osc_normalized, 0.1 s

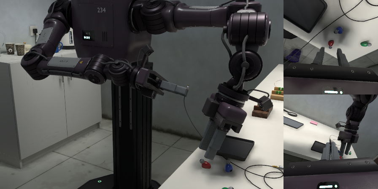R 297 435 141, 0 99 -15, 89 6 45, 4. L 412 550 46, 20 -28 -94, 81 59 0, 36. Camera 1038 751 360, -82 -50 -27, -52 86 0

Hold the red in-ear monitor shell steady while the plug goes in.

[0.000, 0.000, 0.000, 0.000, 0.000, 0.000, 1.00, -0.001, -0.002, -0.026, 0.003, -0.004, -0.006, 0.42]
